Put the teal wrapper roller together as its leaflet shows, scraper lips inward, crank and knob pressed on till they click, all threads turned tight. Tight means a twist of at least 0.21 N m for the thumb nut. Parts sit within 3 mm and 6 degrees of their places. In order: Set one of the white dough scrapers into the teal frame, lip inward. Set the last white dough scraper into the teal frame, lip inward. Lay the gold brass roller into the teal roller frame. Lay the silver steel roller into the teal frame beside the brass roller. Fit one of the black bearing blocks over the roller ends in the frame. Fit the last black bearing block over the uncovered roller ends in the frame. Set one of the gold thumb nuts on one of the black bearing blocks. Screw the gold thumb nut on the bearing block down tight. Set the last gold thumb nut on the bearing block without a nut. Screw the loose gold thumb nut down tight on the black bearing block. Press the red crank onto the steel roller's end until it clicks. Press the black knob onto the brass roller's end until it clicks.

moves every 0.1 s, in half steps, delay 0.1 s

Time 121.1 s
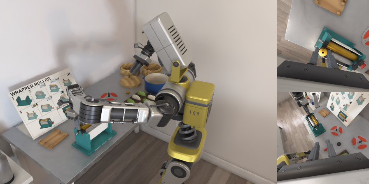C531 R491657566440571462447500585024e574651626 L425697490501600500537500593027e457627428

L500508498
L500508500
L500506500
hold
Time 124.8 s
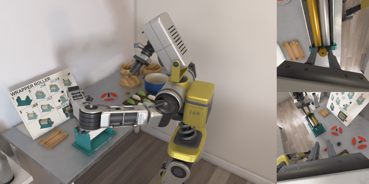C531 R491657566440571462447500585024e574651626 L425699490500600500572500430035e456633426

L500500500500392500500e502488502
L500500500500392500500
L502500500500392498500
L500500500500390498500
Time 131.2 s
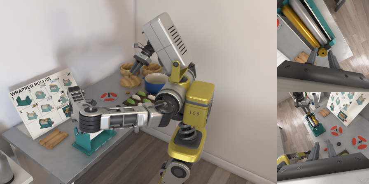C531 R491656566440571462447500585024e574651626 L425700490500600500529500404035e456635426

L500500500500392500500
L500500500500392498500
L500500500500392500500e502490500
L500500500500392500500
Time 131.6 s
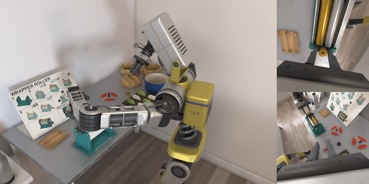C531 R491657566440571462447500585024e574651626 L425700490500600500590500456035e456634426

L502500500500392500500
L500500500500390498500
L500500500500392500500e500490506
L500500500498392500500
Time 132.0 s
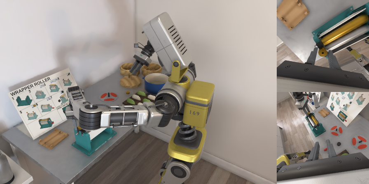C531 R491657566440571462447500585024e574651626 L425700490500600501593499536035e456632426

L500498500500392500500
L500500500500392500500
L500500500500392500500e502488504
L500500500500392500500
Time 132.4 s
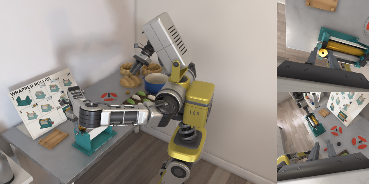C531 R491657566440571462447500585024e574651626 L425700490500600500538499593035e457631427

L500500500500392500500
L500500500500390498500
L500500500500390498500e500488508
L500500500500392500500
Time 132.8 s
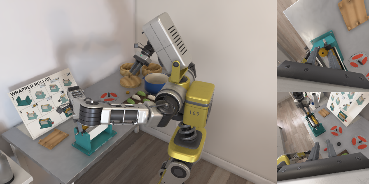C531 R491656566440571462447500585024e574651626 L425700490501600501457500590035e457629427

L500500500498392500500
L500500500498392498500
L500500500500392500500
L500500500500392500500e504484504
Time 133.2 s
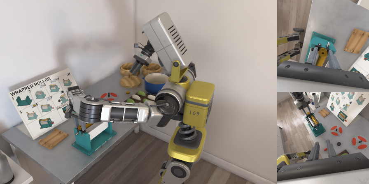C531 R491657566440571462447500585024e574651626 L425700490500600500405500530035e457627428

L500500500500400500500
L498498500500438500500
L500500500500478500500
hold
